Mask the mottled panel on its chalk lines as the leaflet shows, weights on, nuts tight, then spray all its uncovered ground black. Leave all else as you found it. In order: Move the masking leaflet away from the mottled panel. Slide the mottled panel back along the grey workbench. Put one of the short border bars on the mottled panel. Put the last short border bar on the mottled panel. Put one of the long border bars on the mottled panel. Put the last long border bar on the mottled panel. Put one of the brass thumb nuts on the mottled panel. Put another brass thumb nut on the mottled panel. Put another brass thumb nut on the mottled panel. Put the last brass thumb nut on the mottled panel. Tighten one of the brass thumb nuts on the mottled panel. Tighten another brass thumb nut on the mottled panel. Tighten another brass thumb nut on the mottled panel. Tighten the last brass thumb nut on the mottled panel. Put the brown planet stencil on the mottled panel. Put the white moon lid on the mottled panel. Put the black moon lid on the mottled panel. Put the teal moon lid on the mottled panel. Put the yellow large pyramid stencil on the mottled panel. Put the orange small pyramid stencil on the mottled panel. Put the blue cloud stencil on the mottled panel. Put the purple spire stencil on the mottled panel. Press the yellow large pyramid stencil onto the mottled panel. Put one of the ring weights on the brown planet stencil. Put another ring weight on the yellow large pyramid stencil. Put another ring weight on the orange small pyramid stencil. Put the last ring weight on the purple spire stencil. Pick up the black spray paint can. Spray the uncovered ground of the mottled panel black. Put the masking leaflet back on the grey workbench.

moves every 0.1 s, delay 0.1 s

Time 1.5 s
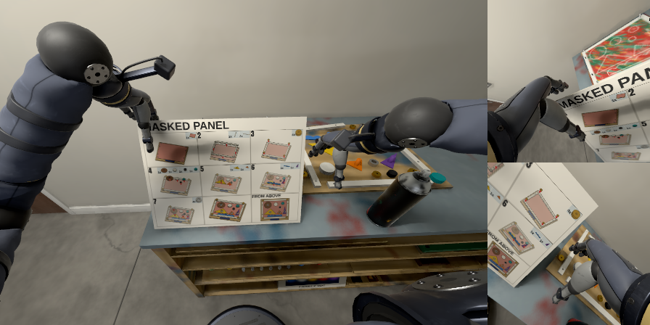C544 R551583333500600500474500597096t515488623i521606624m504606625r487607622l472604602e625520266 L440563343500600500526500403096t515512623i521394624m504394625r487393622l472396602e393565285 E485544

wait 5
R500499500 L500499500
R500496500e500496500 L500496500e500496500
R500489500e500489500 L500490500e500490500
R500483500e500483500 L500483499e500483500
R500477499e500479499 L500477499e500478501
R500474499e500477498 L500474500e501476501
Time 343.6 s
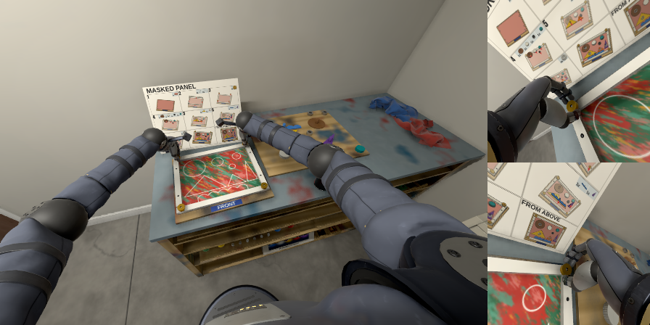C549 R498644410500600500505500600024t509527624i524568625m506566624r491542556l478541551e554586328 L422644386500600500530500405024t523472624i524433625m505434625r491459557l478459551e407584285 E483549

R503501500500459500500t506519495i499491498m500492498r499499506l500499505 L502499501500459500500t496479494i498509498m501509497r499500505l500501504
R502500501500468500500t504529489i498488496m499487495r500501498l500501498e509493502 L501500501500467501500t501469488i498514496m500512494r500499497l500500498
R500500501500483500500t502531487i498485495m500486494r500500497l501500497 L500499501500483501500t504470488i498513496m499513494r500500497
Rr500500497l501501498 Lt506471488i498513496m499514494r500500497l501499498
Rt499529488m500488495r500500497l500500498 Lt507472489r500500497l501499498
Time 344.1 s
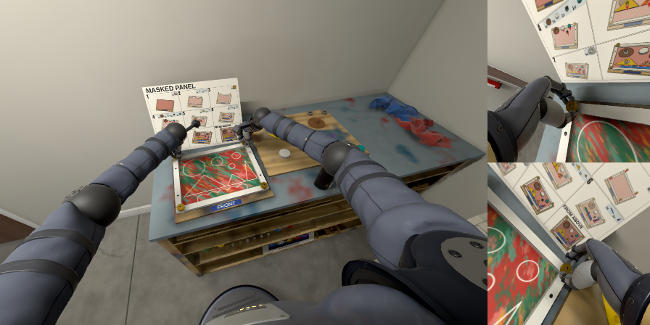C549 R498643409501600500447501585017t518532624i524564625m506564624r490541562l479540556e560584328 L421643386500600500579500439018t513469624i524436625m506436624r490459562l479461556e420582292 E483549

R500500500500509501500t498528488i498488496l500500498e499505498 L499499500500508500500t508473490i498511496m500513495l501499498
R500500500500525501500t498527489i498489496m499489496r500501497l500500498e494512495 L499499500500525500500t508475491i498510497m500511496r500499497l500500498
R500500500500538500500t498525490i498490497m500490496r500501497l500501498 L499499500500538500500t507477492i498509497m500510496r500499497l500500498
R500500501500545499500t500523491l500501498 L500500501500545500500t504479492i499509497m500508496l500500498
R502500502500543499500t504521493i499491498r500501498l500501498 L501499501500544500500t499481494m500506497r500499498l500499498e473498487
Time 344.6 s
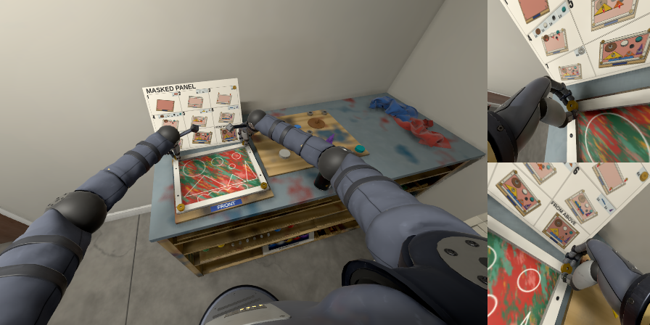C549 R498644409500600499476501597017t512532623i524563624m506566625r490541558l478540553e558587327 L421644385499600500556500417017t519469624i523435625m505438625r490459558l479460553e411584288 E483549

R503500502501527499500t508519494i499493498 L502499501501527500500t495483494i499509497m500504498
Rt511519494i498494498m499489496r500501499 L502499501t492482494i499511497m500505498r500499499l500499499
Rt512518495i498495498m499491497 Lt491481493
Rt511517495i498495498m499493497 L502499501500501499500t490480493i499511497m501506498
Rt510516495
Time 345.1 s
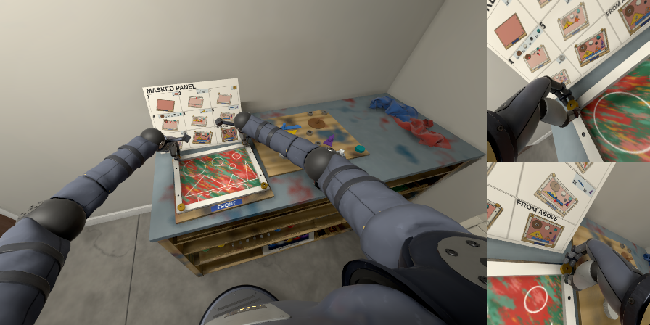C549 R498644410500600500517500599017t508532623i524563625m506565624r490542556l478541551e550588327 L421644386499600500519500402016t524468624i523435625m505439624r490458556l478458551e404584285 E483549

Rt510516495 Lt490480493
Rt510518495i498493498 Lt489481493m500506498
Rt509516495 Lt492483495i499509498m500505498
Rt504507498i499497499m500497499 Lt496493498i500504499m500502499
Rt500499500i500501500m500501500 Lt501500500i500499500m501500500
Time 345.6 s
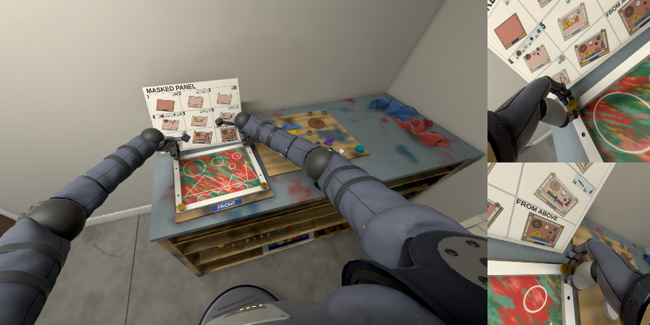C549 R498644410501600500517500599017t509532623i524564625m506564624r490542556l478541551e550588327 L421644386500600500519500402017t522469624i523435625m505439624r490457556l478458551e405584285 E483549

Rt500498500i500502500m500502500 Lt501501500i500498500m500498500
R500500500499499501500t500498500i500503500m500504500 L501500500500500500500t500502500i500496500m500497500
R500500500499485501500t500497500i500504500m500505500 L501500499500485500500t500503500i500496500m500496500
R500500500500467500500t506499501i500501501m500500501r500498507l501498506 L500500499500466500500t492500500i500501500m501498501r500502507l501502506
R501500499500458500500i500497501m500497501r500498510l501498508 L501500500500458500500i500504500m501498501r500502510l501503509
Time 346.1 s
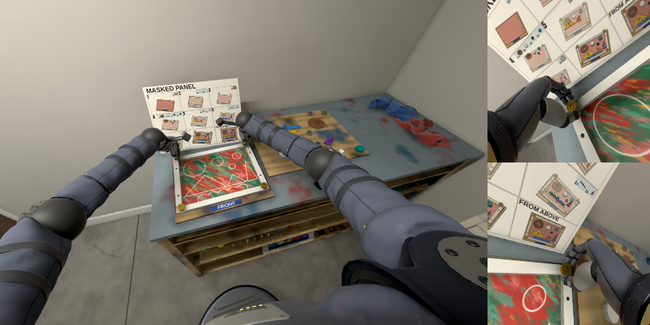C549 R498644410500600499507501600025t509528624i524567625m506568624r490542556l478541551e552588327 L422644386500600500527500404024t523472624i523431625m505435625r490457556l478458551e406584285 E483549

R501500499500456500500e520493501 L501500501500457501500t493500500
R501500500500465501500i500495500m500495500e513488504 L500499500500465501500i500504500
R500500500500482501500t501505499i500496499m500498499 L500499500500481501500t499495499i500501500m500503499
R499500499t502517495i499491497m500494497r500500498l500500499 L499500499t501483495i499507498m500509497r500500498l500499498
Rt503526491i498488495m500491495r500500497l500500497 Lt502476492i499510496m499512495r500500497l501500497
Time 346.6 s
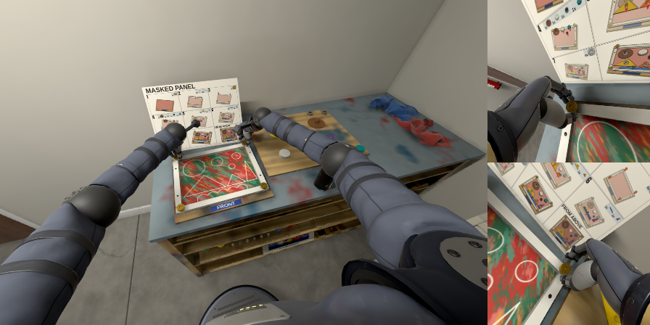C549 R498644410501600500447501585022t515528625i524564626m506564625r490540566l479539559e560585327 L422644386500600500579500439023t515472624i524435625m506434625r490459566l479461560e421582292 E483549

R499499499500508500500t502519494i498491497m500493497 L498500499500509500500t502479493m499510496l501500497
R499499499500525500500r500500497l501500497e493515494 L499499500500525500500t502478492i498510497m500510496r500500497l501500497e470502489
R499499499500538500500m500493498r500500497 L498499499500538500500t502477491i498510497r500500497
R499499500500545500500i498490497m500492497l501501498 L499499499500545499500t500474490i498511497m500511496l500500498
R500499501501543499500t508519494i498489497m500489496r500500497l500500498 L499499500500544500500i498513496r500500497l500500498
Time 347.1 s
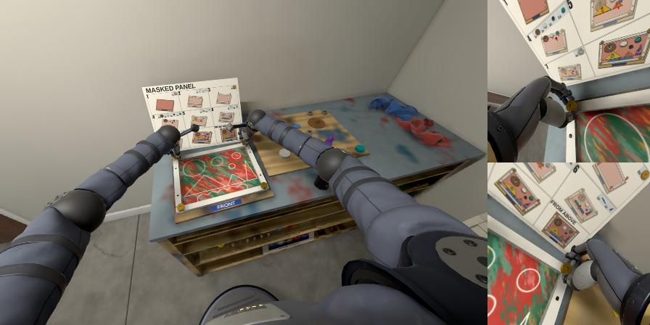C549 R498644409500600499476501597017t510532623i524563625m506565624r490540562l479539555e557589326 L421643386499600500556500417017t520469624i523436625m506437624r490460561l479461555e411583288 E483549

R501499500501526500500t511521493i498488496l500500498 L500499500501527500500t493476491l500500498
R500499500500509500500t512521493r500501497l500500498 Lt490478491m501508496r500499497l500499498
Rt513520494i497490497l500501498 Lt487481492i499512496m501506497
Rt514518494i497491497m499492497r499501498 L501499500500501500500t486482493i500511496m501505497l500499499
R499499499t515517495r499501498l500501499 Lt485484494i500511497m501505498r499499499l500499499
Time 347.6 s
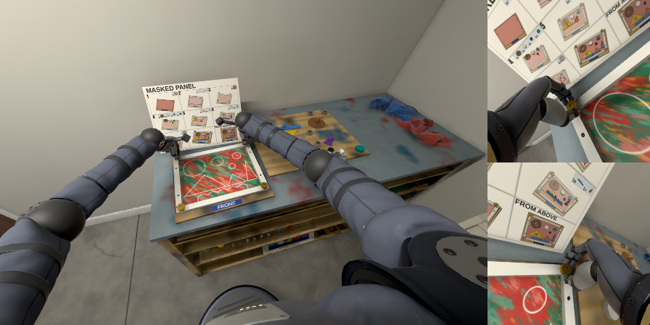C549 R498644410500600500517500599015t508532623i525562625m507563624r490541558l479540552e550589326 L421644386500600500519500402015t525467623i523435625m505439624r490459557l479460552e404584284 E483549

Rt515516495i498492497m499493497l500501499 L500499500t485484494i499510497m501505498
Rt515514496i498493498m499494498r500501499 Li499509498r499499499l500499499
Rr500501499 L498499499500501500500t488484494i499505498m501508497r500499499
Rt513514496i498491497m500496498 Lt488485494
R498499500t512513496m500498499 Lm501508497
